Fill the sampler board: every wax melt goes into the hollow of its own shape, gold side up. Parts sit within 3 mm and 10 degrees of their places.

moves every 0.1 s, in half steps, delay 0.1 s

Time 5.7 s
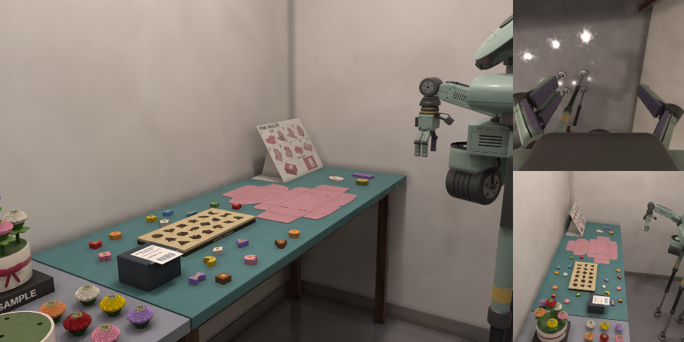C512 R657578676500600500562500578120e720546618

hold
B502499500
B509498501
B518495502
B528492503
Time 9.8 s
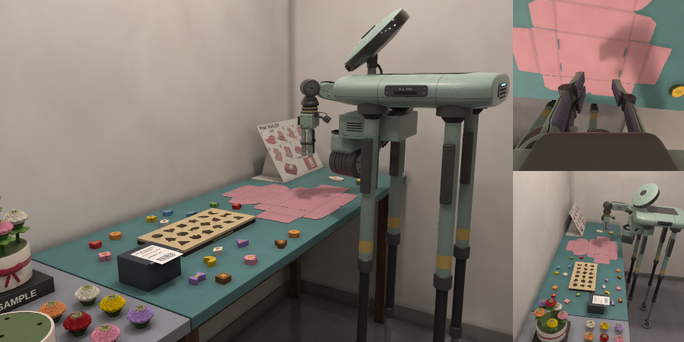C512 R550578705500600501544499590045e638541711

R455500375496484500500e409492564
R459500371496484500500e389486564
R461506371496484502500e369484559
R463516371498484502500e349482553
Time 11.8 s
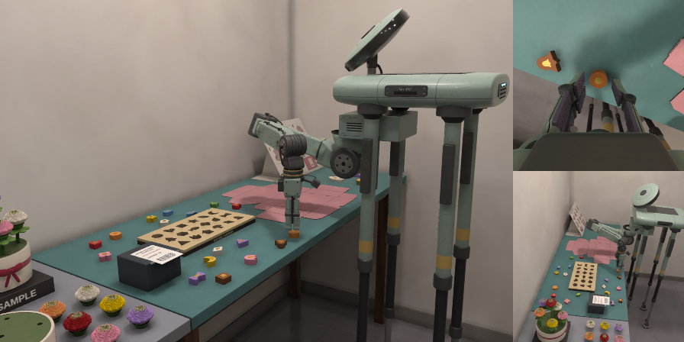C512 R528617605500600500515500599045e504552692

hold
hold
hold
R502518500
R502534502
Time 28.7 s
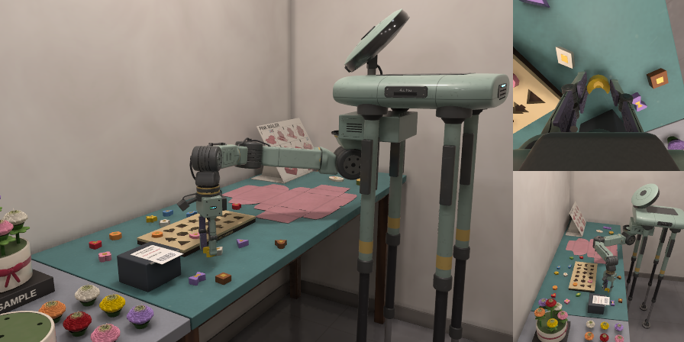C512 R467615554499600500537500407038e492568640

R492474580502564500500e498480574
R492490598500574500500e500488594
R490500612500580500500e506498608
R490500612500578498500e512498604
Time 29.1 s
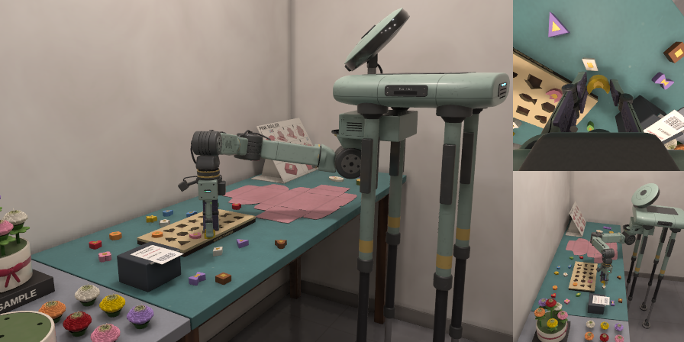C512 R465608569499600500496500400038e492564654

R492500614500580498500e516498598
R490500614500580498500e524496601
R489500618500582498500e530498601
R490500616502582498500e534496593
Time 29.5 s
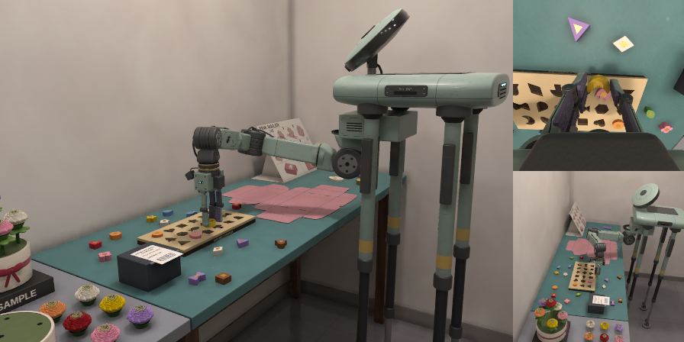C512 R463608592499600499443499418038e495564676

R492500616502582498500e540494591
R490500616502582500500e544494587
R490500616500580500500e548496583
R490500616500580500500e550496577
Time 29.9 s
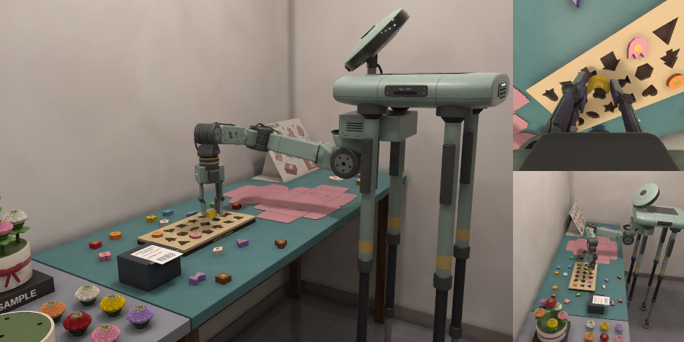C512 R461608616500600500407500462038e503563695

R492500614500580498500e552494571
R490500610502578498500e553492563
R490504604502578500500e549492553
R492508588502570500500e543498545
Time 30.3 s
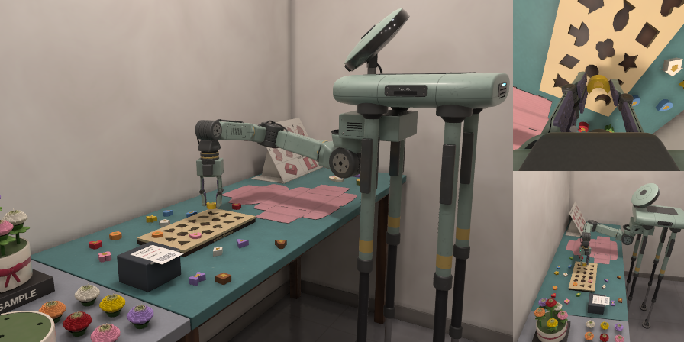C512 R459608639500600499402500518038e513562710

R495520564500554500500e531504533
R497530540500536500500
R498530518502518500500
R500522506
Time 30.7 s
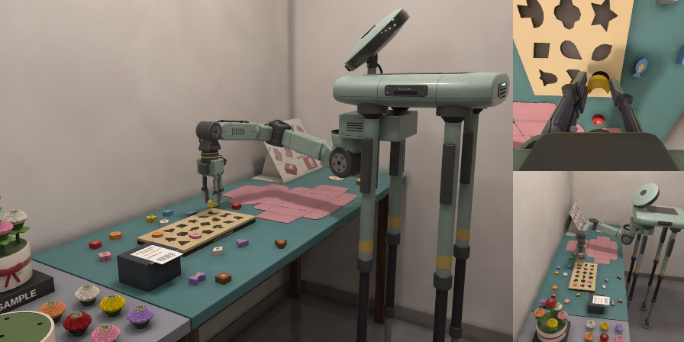C512 R457612653500600500416500555038e520563717

R500512500500500500500
hold
hold
hold
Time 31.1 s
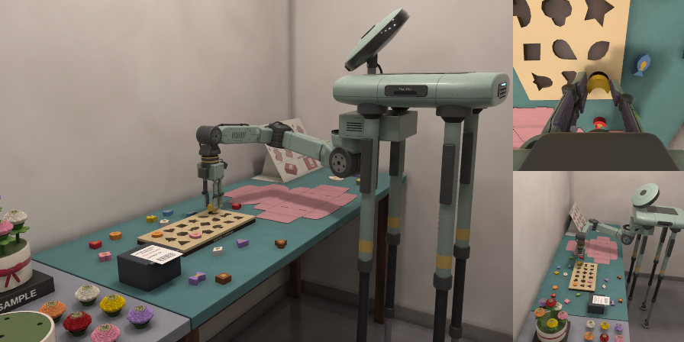C512 R457615654500600500418500557038e521564718

R500506500500498500500
R500512500
R500514500
R500512500
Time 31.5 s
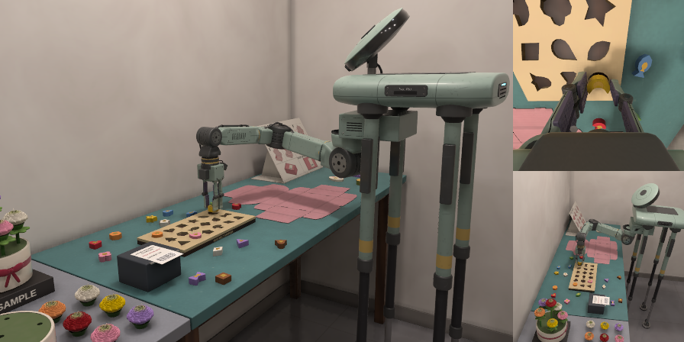C512 R457617654500600500417500556038e521565718

R500514500
R500514500
R500510500
hold
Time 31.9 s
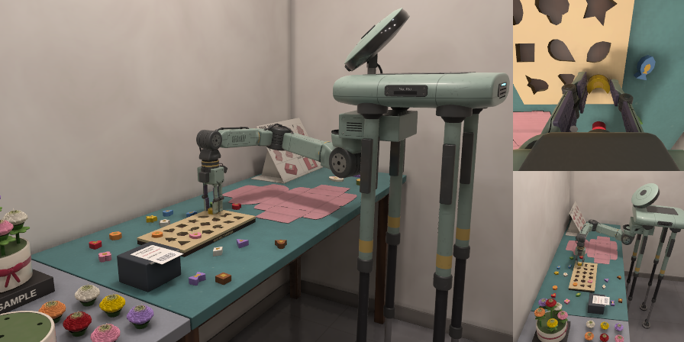C512 R457619654500600500417500556038e520567718

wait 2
R500502502
R500506502500500500510
R500506500500500500505
hold
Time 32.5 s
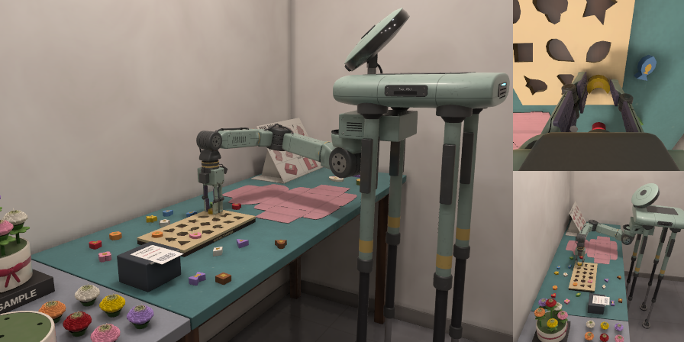C512 R457620654500600500417500556040e520567718

hold
R500498500
R500486500
R498474502
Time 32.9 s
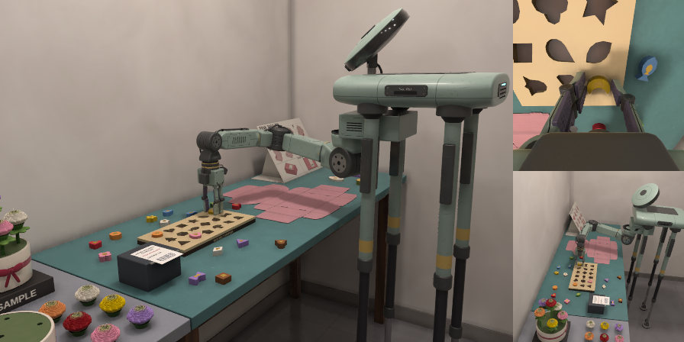C512 R457620654500600500417500556043e520567718

R488458506500498500500e496476492
R470454509500496500496e492470486
R440464517500492500500
R411484526500488500500
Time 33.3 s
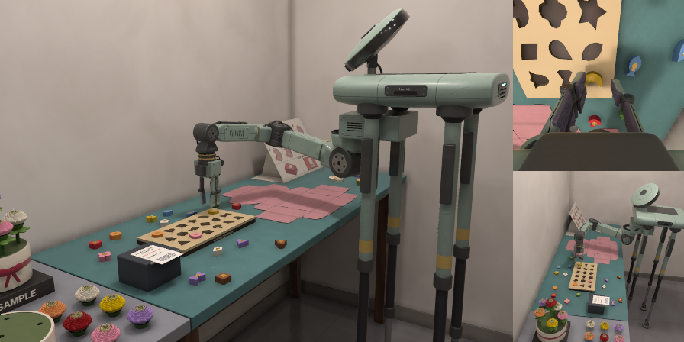C512 R453612655500600500416500555040e520563717

R387496536500484500500
R373502541500482500500e445502435
R373506541500482502500
R385510536502484502500
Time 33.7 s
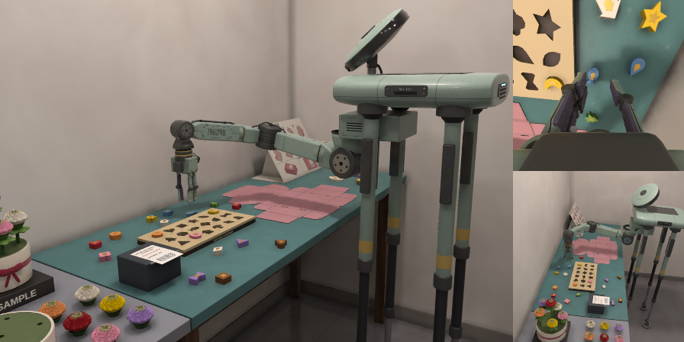C512 R430611662501600499411502545039e510564706

R409524528502488502500
R440536519502492502500
R470534511502496504500
R488524504
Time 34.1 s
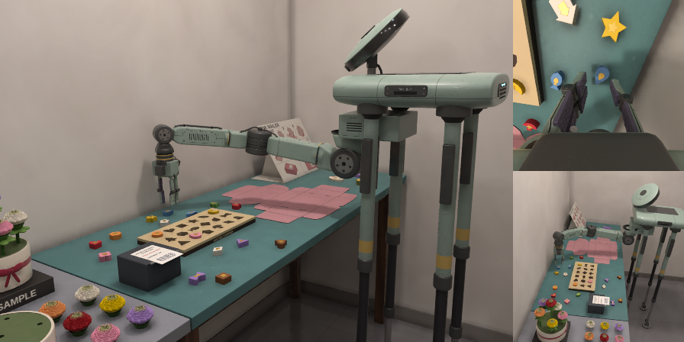C512 R414616667501600499408502538039e500566691

R498514500
hold
hold
hold
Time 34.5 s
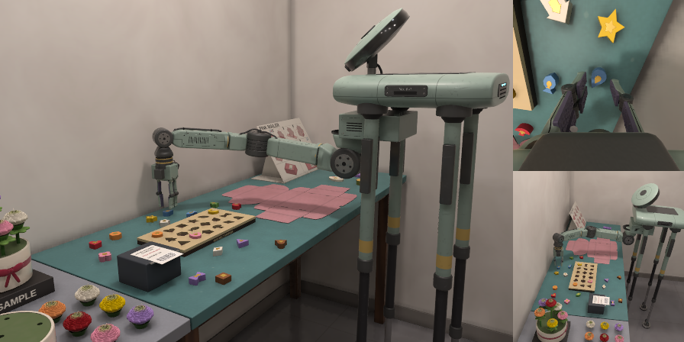C512 R414618667500600500407500538039e500568691

R498514500
R498528500500502500500
R498532500
R500522500500500500484e502506504
R500512500e502496502
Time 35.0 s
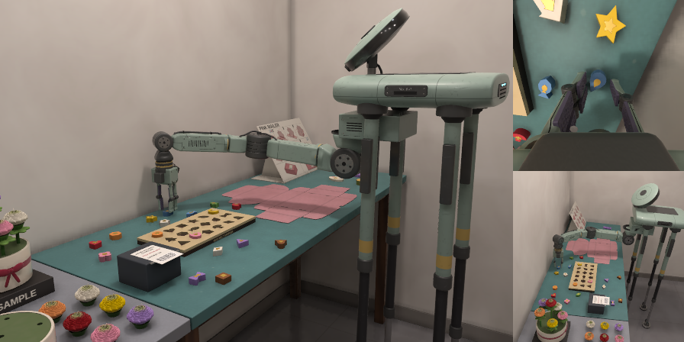C512 R413622668500600500408500539039e500570691

Re502500502
hold
hold
hold
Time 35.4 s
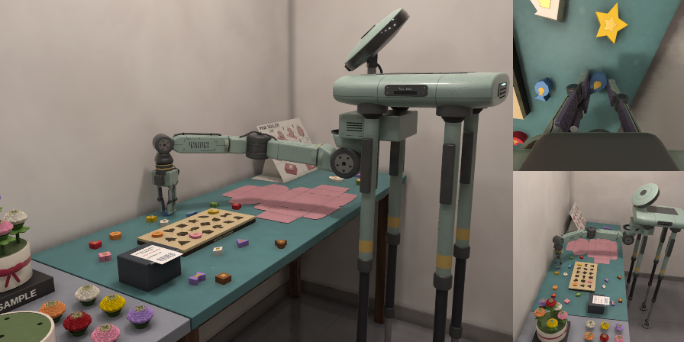C512 R413624668500600500408500538028e500571692

R500498500
R500490500
R502476500
R504454496500496500500
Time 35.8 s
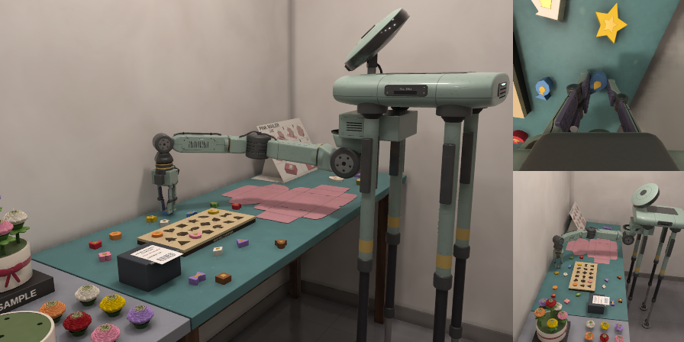C512 R413623668500600500408500538028e500570691

R512438492500490500500
R528436481500476500500e512466514
R549446469500462500500e523468533
R571472454500444498500e529482545
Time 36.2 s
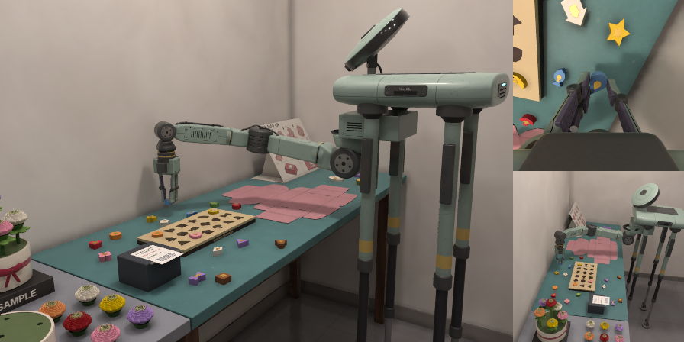C512 R417611665499600500404499527028e501565693

R587488442500432498500e535494553
R595498434500426498500e531502547
R604500428498422498500e527506541
R604502428498422496500e521508530
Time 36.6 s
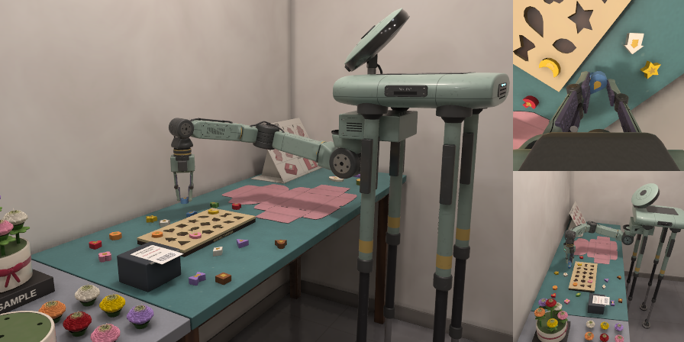C512 R435608653499600501402499481028e508563703

R604502430498422498500e516506522
R591504438500428498500e510508514
R577510446500438498500e504512508
R559524457498452496500e500516504
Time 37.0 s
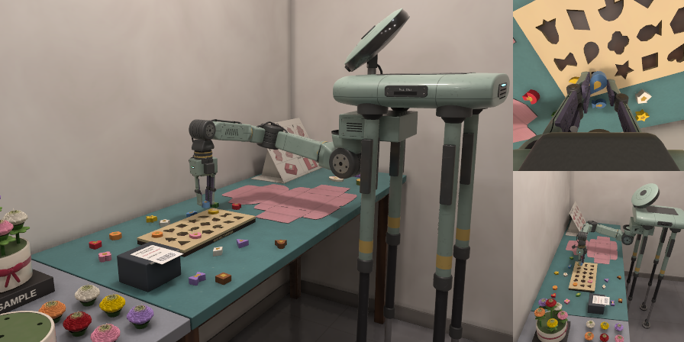C512 R455609640499600501425500434028e512564708

R537532473498468498500e500524506
R518530488e500520504
R506522496500494500500
R500512500
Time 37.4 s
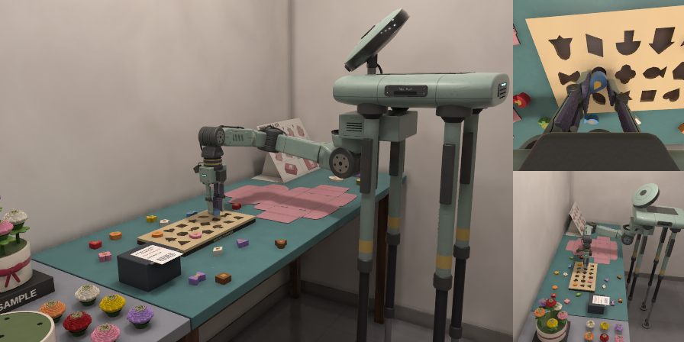C512 R462614635500600500439500421028e512567709

hold
hold
hold
R500506498
R500512498500498500500
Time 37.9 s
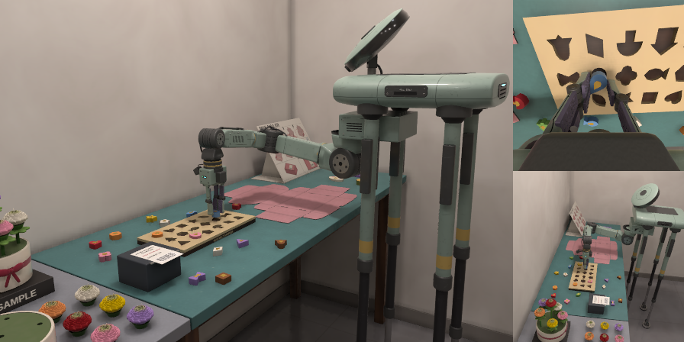C512 R461615635500600500439500421028e512568709

R500514498
R500512500
R500514500
R500514500
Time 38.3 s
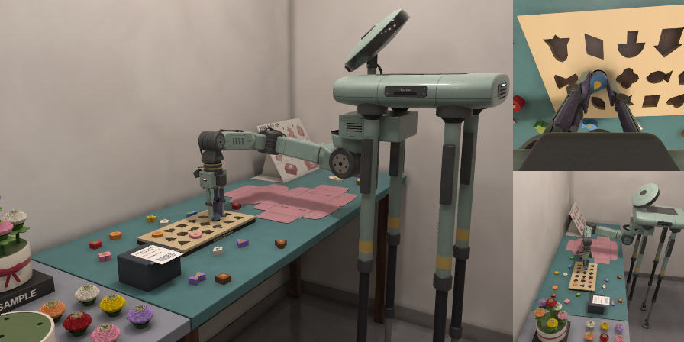C512 R461618635500600500440500420028e512569709

R500510500
hold
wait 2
R500504500
R500506500500500500510
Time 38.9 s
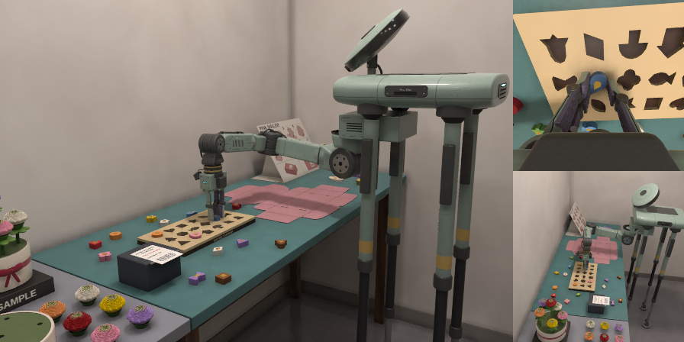C512 R461620635500600500440500420028e512571709

R500506500500500500505
hold
hold
R500498500
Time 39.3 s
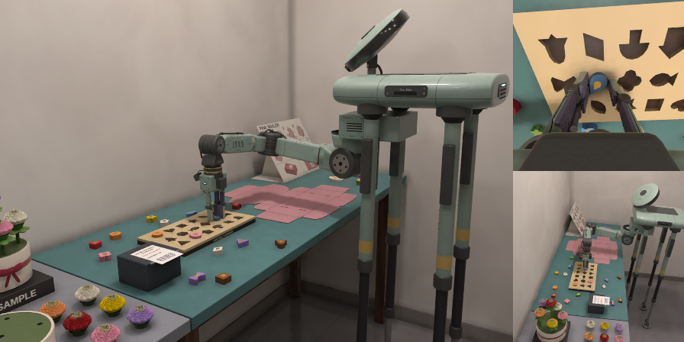C512 R461620635500600500440500420033e512571709

R500488500
R498474500
R486458500
R470452501500500500516e490474484
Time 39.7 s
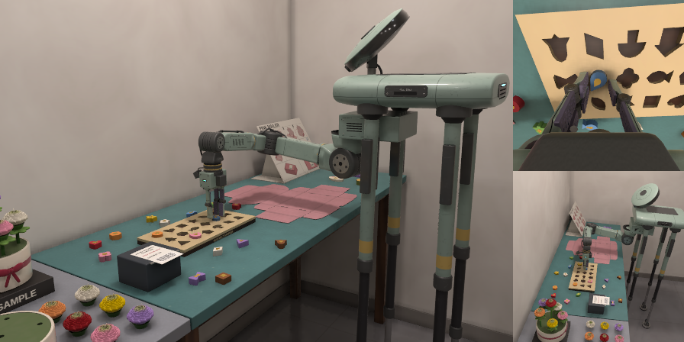C512 R461617635500600500440500420033e512570709

R440464503500498500500e479474468
R410482504e469486455
R380496503500496500500e457498437
R368502505500496500500e454496423
